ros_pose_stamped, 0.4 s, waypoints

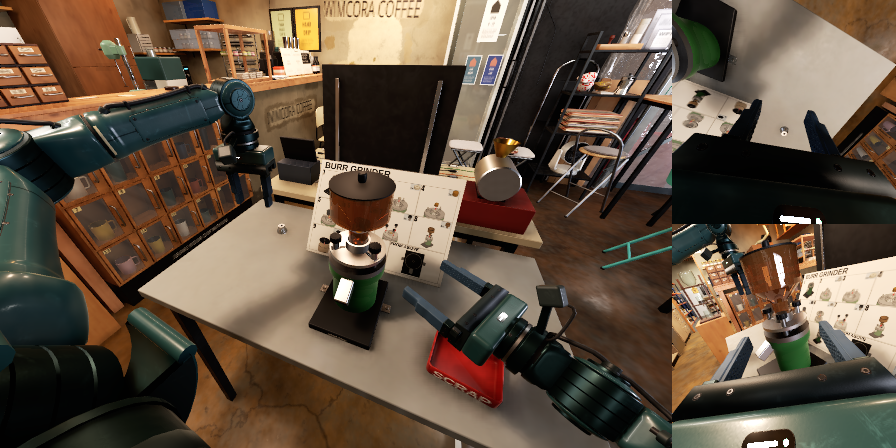R 428 36 220, 42 91 0, 91 -42 0, 93. L 441 440 264, 0 1 -100, -30 95 1, 60. Base. Head 29 35. Camera 107 42 530, 72 39 -57, 48 -88 0
right_pose: {position: {x: 0.4279, y: 0.0357, z: 0.2202}, orientation: {x: -0.595, y: -0.380, z: -0.596, w: 0.381}}
right_gripper: {position: 0.0931}
left_pose: {position: {x: 0.4408, y: 0.4401, z: 0.2636}, orientation: {x: -0.152, y: 0.988, z: 0.006, w: 0.000}}
left_gripper: {position: 0.0602}
base: {forward: 0.0000, left: 0.0000, turn_left: 0.000}
head: {pan: 0.501, tilt: 0.606}

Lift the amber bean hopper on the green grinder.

right_pose: {position: {x: 0.4558, y: 0.0991, z: 0.2197}, orientation: {x: -0.591, y: -0.385, z: -0.594, w: 0.386}}
right_gripper: {position: 0.0714}
left_pose: {position: {x: 0.4409, y: 0.4402, z: 0.2635}, orientation: {x: -0.152, y: 0.988, z: 0.006, w: 0.000}}
head: {pan: 0.499, tilt: 0.605}
